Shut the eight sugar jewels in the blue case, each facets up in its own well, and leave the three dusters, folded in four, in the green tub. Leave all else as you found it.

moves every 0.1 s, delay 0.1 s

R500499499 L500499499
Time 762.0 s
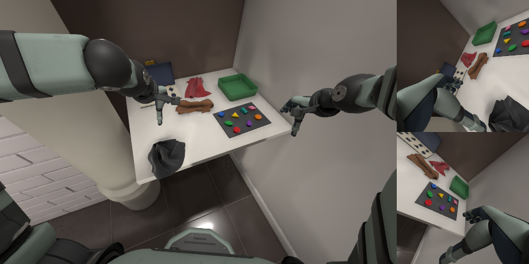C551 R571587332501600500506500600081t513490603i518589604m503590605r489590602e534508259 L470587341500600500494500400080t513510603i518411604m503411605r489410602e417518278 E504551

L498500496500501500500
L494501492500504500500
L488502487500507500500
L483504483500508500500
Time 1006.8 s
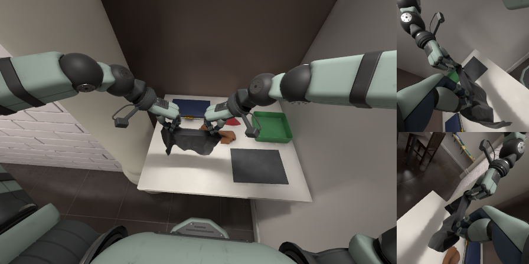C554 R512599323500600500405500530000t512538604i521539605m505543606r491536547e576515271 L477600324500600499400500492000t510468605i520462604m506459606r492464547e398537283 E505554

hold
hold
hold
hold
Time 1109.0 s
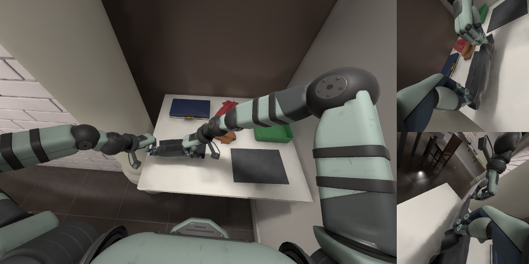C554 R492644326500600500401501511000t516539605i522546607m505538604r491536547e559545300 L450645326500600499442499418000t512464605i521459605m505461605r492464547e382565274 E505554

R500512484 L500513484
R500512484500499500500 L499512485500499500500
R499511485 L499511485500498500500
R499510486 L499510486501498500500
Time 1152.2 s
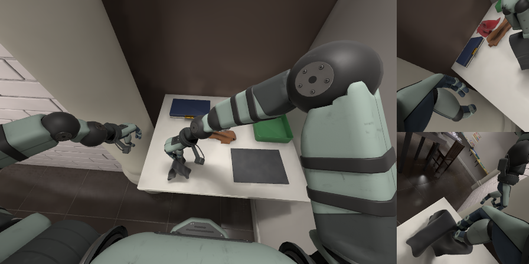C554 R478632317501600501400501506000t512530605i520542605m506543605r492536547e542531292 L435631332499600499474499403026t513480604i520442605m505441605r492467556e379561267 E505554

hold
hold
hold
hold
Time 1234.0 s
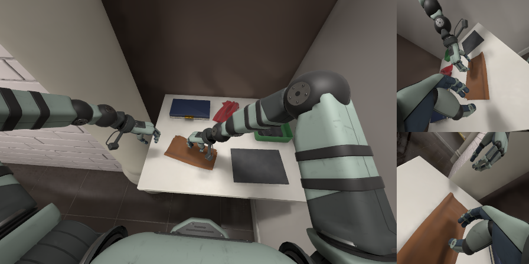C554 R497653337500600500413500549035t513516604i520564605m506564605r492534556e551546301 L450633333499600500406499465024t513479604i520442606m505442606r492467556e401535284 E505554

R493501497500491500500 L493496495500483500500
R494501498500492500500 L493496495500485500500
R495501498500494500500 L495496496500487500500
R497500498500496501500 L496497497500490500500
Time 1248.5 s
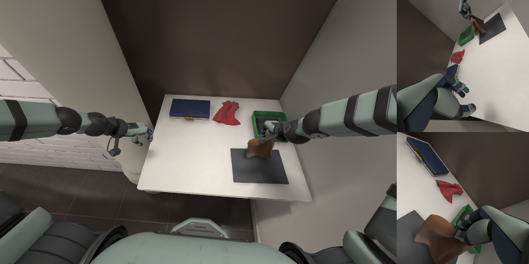C554 R569631337500600500506500600000t512532605i519541605m505543606r492536547e580522278 L445631331500600499423499436024t513479604i520442606m505442606r492467556e396533276 E505554

R526502502500508500500
R525502502500506500500
R523503503500505500500
R521504504500503500500
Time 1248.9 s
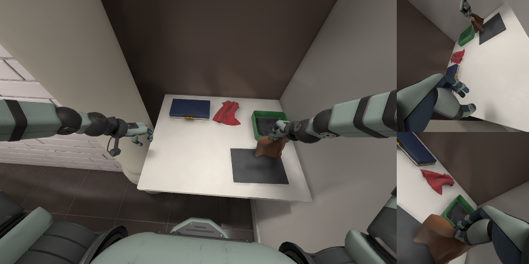C554 R580632339500600500518500598000t512532605i519541605m505543606r492536547e584524277 L445631331500600499423499436024t513479604i520442606m505442606r492467556e396533276 E505554

R521504505501502500500
R520504505501502500500
R518504506
R516503509
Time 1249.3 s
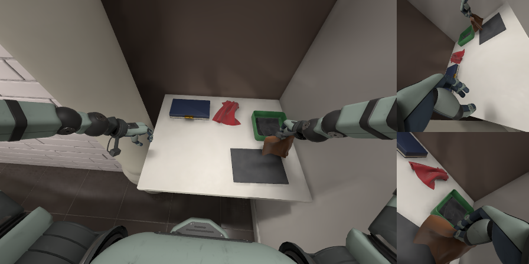C554 R589634341500600500521500598000t512532605i519541605m505543606r492536547e588527278 L445631331500600499423499436024t513479604i520442606m505442606r492467556e395533276 E505554

R513503511501500500500
R510504513502499499500
R507505515502498499500
R504504517503497500500
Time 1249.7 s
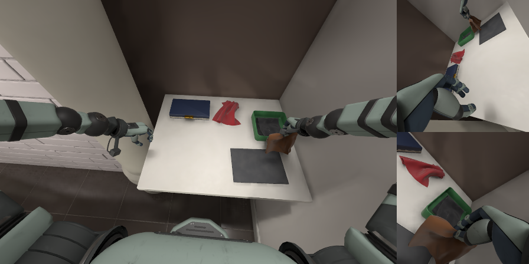C554 R594636347501600502520498598000t512532605i519541605m505543606r492536547e590531280 L445631331500600500423499436024t513479604i520442606m505442606r492467556e395533276 E505554

R503504518503496500500
R503504517503496500500
R503505518503497499500
R503505518503498499500
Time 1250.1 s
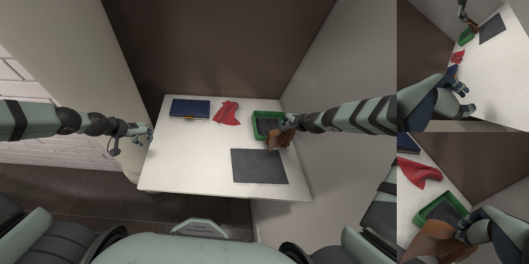C554 R596638355501600506515494599000t512532605i519541605m505543606r492536547e591536283 L445631331500600500423499436024t513479604i520442606m505442606r492467556e395533275 E505554

R502505519503498500500
R502505519503497500500
R502505516503498500500
R502504513503499500500
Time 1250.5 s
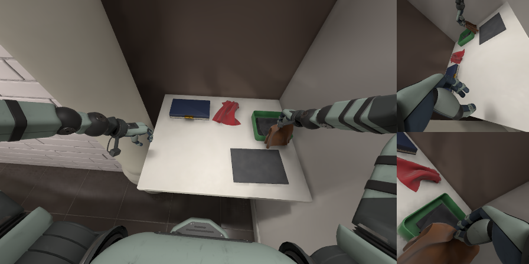C554 R597641364501600509511490599000t512532605i519541605m505543606r492536547e591542287 L445631331500600499423499436024t513479604i520442606m505442606r492467556e395533275 E505554

R501503510502499500500
R500501506
R500500502501499500500
hold
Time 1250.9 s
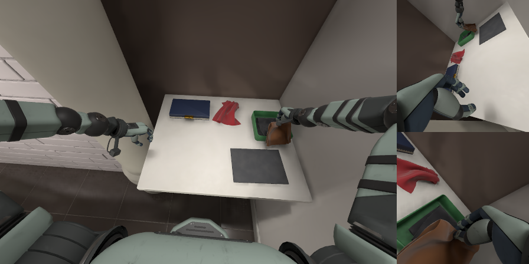C554 R597642368501599512510488599000t512532605i519541605m505543606r492536547e590546290 L445631331500600499423499436024t513479604i520442606m505442606r492467556e395533275 E505554

hold
hold
R500500500
R499501502
R499502504501500500500
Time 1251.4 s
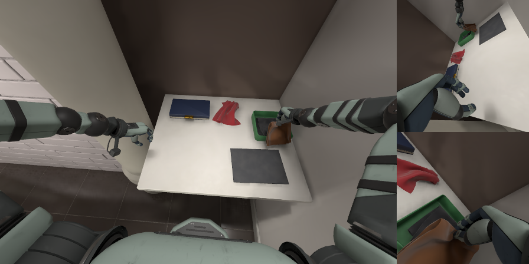C554 R597643369501599512509488599000t512532605i519541605m505543606r492536547e590546290 L445631331500600500423499436024t513479604i520442606m505442606r492467556e395533275 E505554

R499502504
R500502503
R500502503501500500500
R499502503
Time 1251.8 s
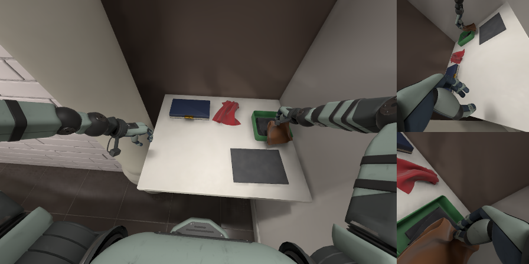C554 R597644371501599513509487599000t512532605i519541605m505543606r492536547e590548291 L445631331500600499423499436024t513479604i520442606m505442606r492467556e395533275 E505554

R499502504501501500500
R500502504
R500502504501500499500
R499502503
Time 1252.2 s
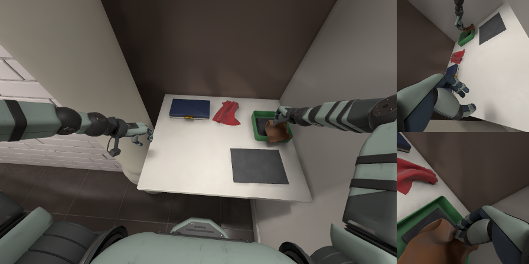C554 R597645373501599514510486598000t512532605i519541605m505543606r492536547e589550292 L445631331500600499423499436024t513479604i520442606m505442606r492467556e395533275 E505554

R499502503501500500500
R499502503501500500500
R500502504501500500500
R500502504501500500500
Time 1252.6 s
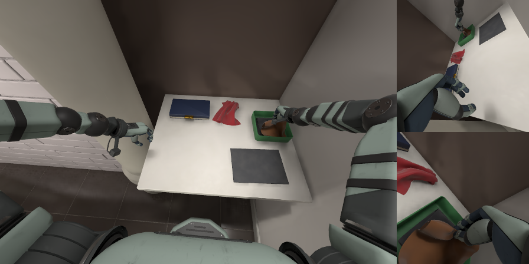C554 R596646375502599515510485598000t512532605i519541605m505543606r492536547e588552294 L445631331500600500423499436024t513479604i520442606m505442606r492467556e395533275 E505554

R499502504501500500500
R499502503501500500500
R500502503501500500500
R500502503501500500500
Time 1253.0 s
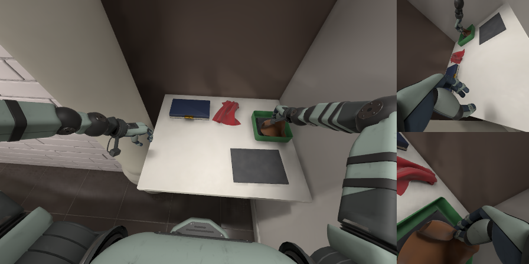C554 R596648377502599517509483598000t512532605i519541605m505543606r492536547e588554295 L445631331500600499423499436024t513479604i520442606m505442606r492467556e395533275 E505554

R500503503501500500500
R500503503501500500500
R500503503501500500500
R500502504
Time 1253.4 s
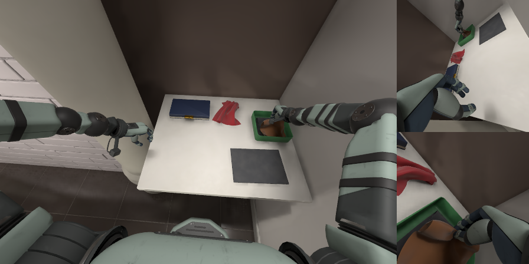C554 R596649379502598518509482598000t512532605i519541605m505543606r492536547e587557296 L445631331500600500423499436024t513479604i520442606m505442606r492467556e395533275 E505554

R500503503501500500500
R500502503
R500502503501500500500
R500503503501500500500
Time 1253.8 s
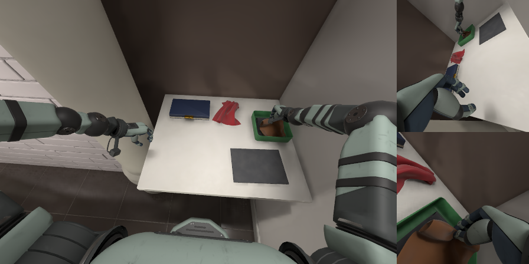C554 R596650381502598519509481598000t512532605i519541605m505543606r492536547e587559297 L445631331500600499423499436024t513479604i520442606m505442606r492467556e395533275 E505554

R500503503
R500502503501500500500
R500502503
R500503503501500500500
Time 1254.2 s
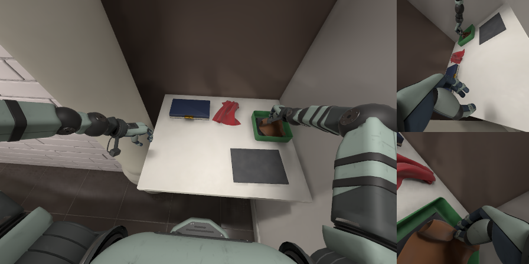C554 R596652383502598520509480598000t512532605i519541605m505543606r492536547e586562297 L445631331500600499423499436024t513479604i520442606m505442606r492467556e395533275 E505554

R500503503
R500502502
hold
hold
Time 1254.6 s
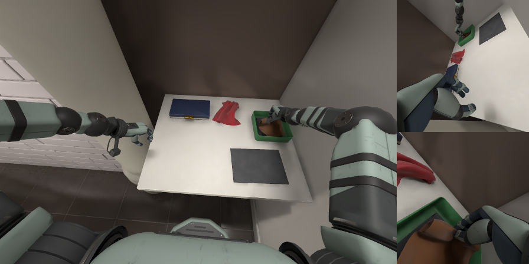C554 R596653385502598520509480597000t512532605i519541605m505543606r492536547e586565298 L445631331500600499423499436024t513479604i520442606m505442606r492467556e395533275 E505554

hold
R501499499501502499500
R501499499501505499500
R500498500501508500500
R500498500501510500500
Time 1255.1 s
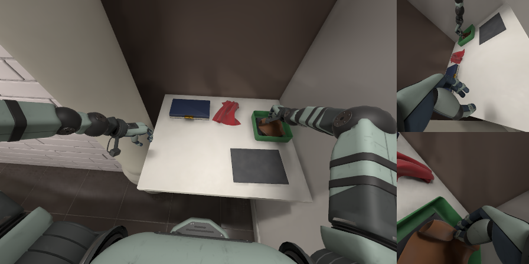C554 R596653385503598521513479597000t512532605i519541605m505543606r492536547e585564298 L445631331500600500423499436024t513479604i520442606m505442606r492467556e395533275 E505554

R500499500501510499500
R500499500501510499500
R500499500501511500500
R501499500501511500500
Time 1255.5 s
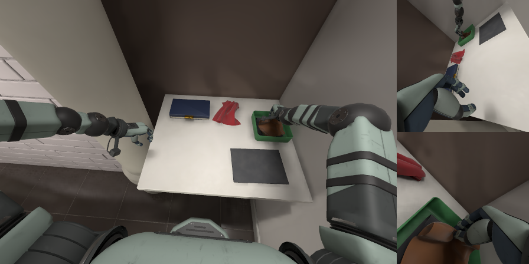C554 R597653386507597522527477594000t512532605i519541605m505543606r492536547e582564300 L445631331500600499423499436024t513479604i520442606m505442606r492467556e395533275 E505554

R501499500501510499500
R500499500501511499500
R500499500501511499500
R500499499501510499500
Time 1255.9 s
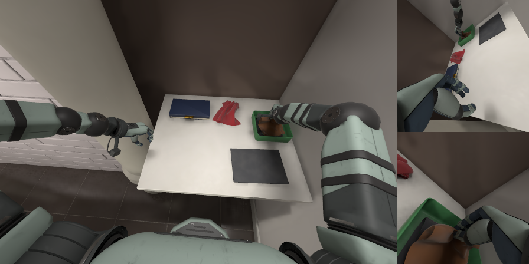C554 R597653386511597522542476587000t512532605i519541605m505543606r492536547e578565301 L445631331500600499423499436024t513479604i520442606m505442606r492467556e395533275 E505554

R501499499501508500500
R500499500501506500500
hold
hold
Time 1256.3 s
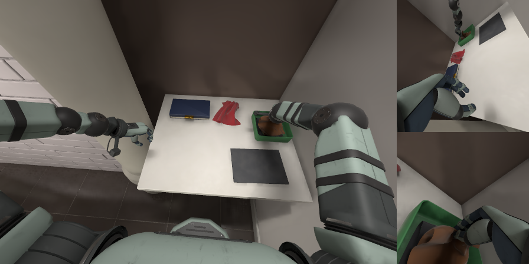C554 R597653386514597522553474581000t512532605i519541605m505543606r492536547e575566303 L445631331500600499423499436024t513479604i520442606m505442606r492467556e396533275 E505554

R501499498
hold
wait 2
R500501499500499500500
R500504498500497500500
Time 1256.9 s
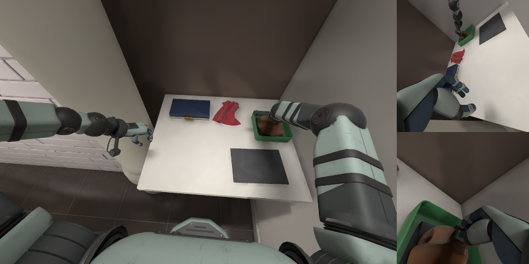C554 R597653386514597522553474581000t512532605i519541605m505543606r492536547e575566303 L445631331500600500423500436024t513479604i520442606m505442606r492467556e395533275 E505554

R500505497500496500500
R500505497500495500500
R500505497500495500500
R499505497501496501500
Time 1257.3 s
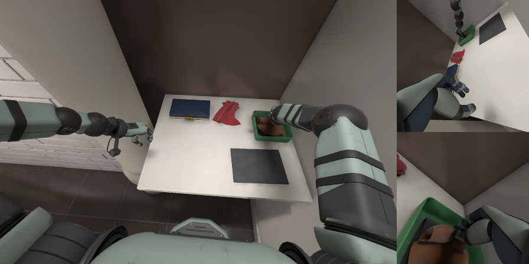C554 R597655386513597522547474584000t512532605i519541605m505543606r492536547e576567302 L445631331500600499423499436024t513479604i520442606m505442606r492467556e395533275 E505554

R499505498501496501500
R500505498500496500500
R500505498500496500500
R500504498500497500500
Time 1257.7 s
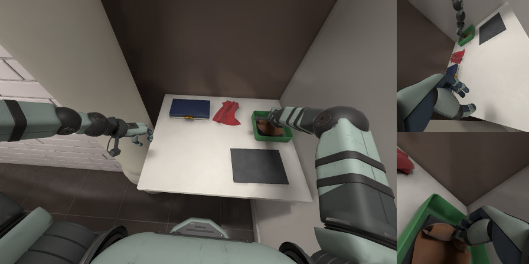C554 R596658386511597523542474587000t512532605i519541605m505543606r492536547e578568302 L445631331500600499423499436024t513479604i520442606m505442606r492467556e395533275 E505554

R500504497500497500500
R500504498500497500500
R500502498
hold
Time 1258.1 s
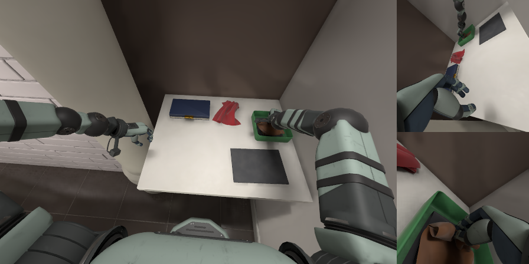C554 R596660385510597524538474589000t512532605i519541605m505543606r492536547e579569302 L445631331500600500423499436024t513479604i520442606m505442606r492467556e395533275 E505554

hold
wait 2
Rt504524489i499492496m499491494r500499502
Rt502506497i501507501m500503498r500499504
Rt501493500i501512501m501512500r500497506
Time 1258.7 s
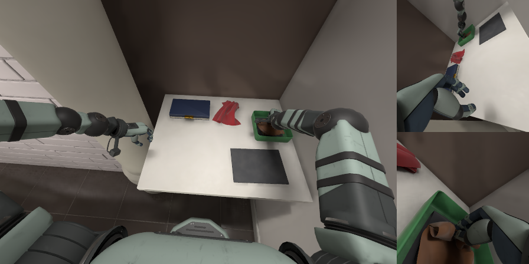C554 R596660385510597524538474589000t512533605i520542605m503543605r492535548e579569302 L445631331500600499423499436024t513479604i520442606m505442606r492467556e395533275 E505554

Rt500489500i500514500m502513500r500498506
Rt499487501m502511501
Rt500494500i500504499m501504500r500501502
Rt500499500
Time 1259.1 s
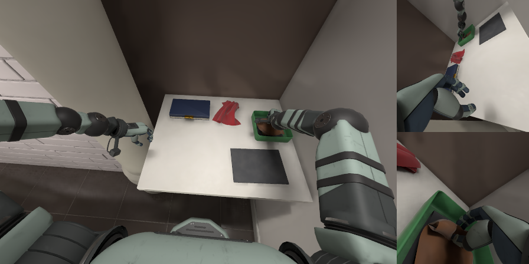C554 R596660385510597524538474589021t512523604i520556605m505557605r492533555e579569302 L445631331500600499423499436024t513479604i520442606m505442606r492467556e395533275 E505554

Ri500499500m500499500
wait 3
R499499500501499500500
R498499501502497499500
R497499502502496499500
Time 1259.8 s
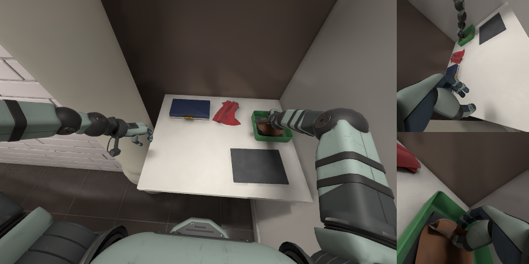C554 R596660385510596524538474589020t512523604i520556605m506556605r492534555e579570302 L445631331500600499423499436024t513479604i520442606m505442606r492467556e395533275 E505554

R496499502502495499500
R496499502502495499500
R496499502502495500500
R496498502502495500500
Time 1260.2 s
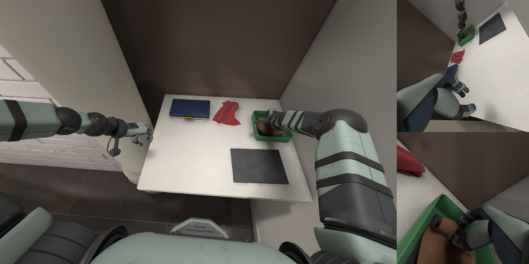C554 R595660387510596528531471590020t512523604i520556605m506556605r492534555e579570302 L445631331500600499423499436024t513479604i520442606m505442606r492467556e395533275 E505554

R496498501502495500500e505504498
R495498500502495500500e503503499
R496498500502496500500e499502500
R495498501501495500500e498503501
